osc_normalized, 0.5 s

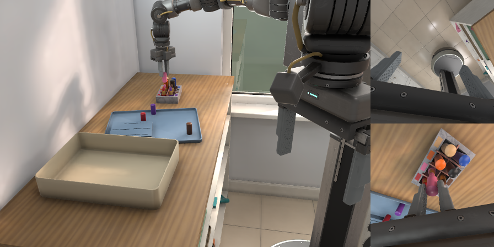R 304 -790 989, 0 0 -100, -97 -23 0, 21. L 562 394 1259, 0 0 -100, 0 -100 0, 110. Base. Camera 868 658 1519, -37 -81 -46, -90 43 -3

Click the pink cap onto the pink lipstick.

[0.003, -0.004, -0.179, 0.000, 0.000, 0.000, 1.00, 0.000, 0.000, 0.000, 0.000, 0.000, 0.000, -1.00, 0.000, 0.000, 0.000]
